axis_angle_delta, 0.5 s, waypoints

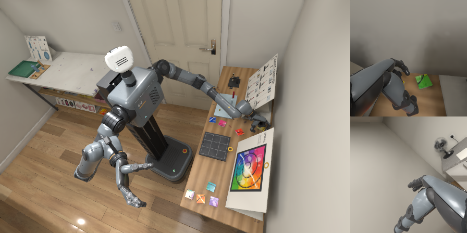R 461 -399 563, 96 28 -3, 28 -96 -7, 96, tips 17 -13 122, 29 106 123, 6 107 125, -18 107 121. L 742 261 51, 24 -38 -89, -78 -63 6, 37, tips 17 -10 114, 27 -83 115, 6 -44 75, -13 -40 67. Base. Camera 709 -417 1120, -42 42 -81, 85 49 -19

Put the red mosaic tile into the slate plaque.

right position: -0.1 0.0 0.0
left position: -10.8 -1.2 -0.2; rotation: 0.02 0.03 1.00 14.0; thumb: 0.0 0.0 0.0; index: 0.1 0.0 0.0; middle: 0.0 0.0 0.0; ring: 0.0 0.0 -0.1
base: 0.0 0.0 0.0
